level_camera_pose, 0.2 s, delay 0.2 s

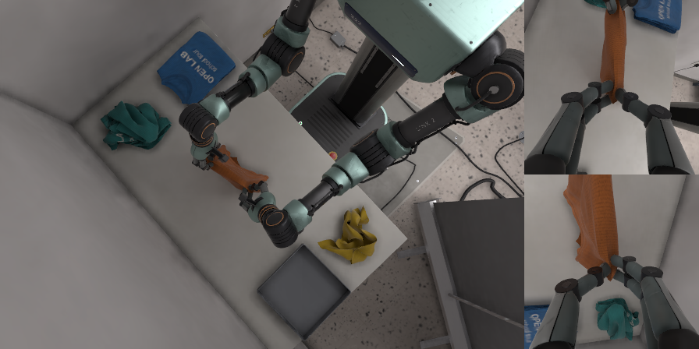R -157 1106 160, -2 97 -26, -58 -22 -78, 0, tips 0 -9 145, 12 6 147, -12 7 146. L -34 1107 64, -35 83 44, 59 -17 79, 0, tips 0 12 145, 12 -5 147, -12 -5 147. Base. Camera 1322, 0 99 10, 100 0 0
R461776290498597474442478422000t500500500i500500500m500500500 L492777266465583544559483579000t500500500i500500500m500500500 B500500500

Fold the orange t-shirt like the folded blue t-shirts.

R452772286488597478451475416000t500527483i500475486m500478488 L486772266457579543549480585000t500471483i500524486m500524486
